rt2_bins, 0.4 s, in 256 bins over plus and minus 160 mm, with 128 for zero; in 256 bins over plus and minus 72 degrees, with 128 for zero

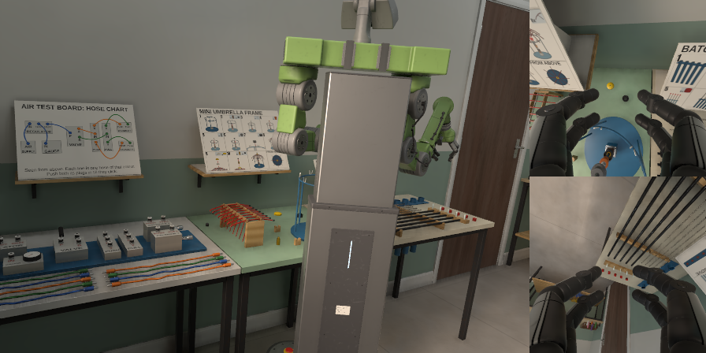R 429 -519 378, 35 -31 -88, 53 84 -9, 39, tips 18 -28 147, 18 27 146, -18 27 146, -18 -27 146. L 518 43 377, 38 42 -82, 56 -81 -15, 49, tips 19 33 146, 18 -32 147, -18 -33 146, -18 33 146. Base. Camera -1411 306 639, 98 -1 -22, 0 -100 7

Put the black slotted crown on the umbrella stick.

0 128 128 128 128 128 128 175 128 128 128 128 128 128 128 128 128 128 128 128 136 139 58 122 153 106 155 128 128 128 128 128 128 128 128 128 128 128 128 128 128 128
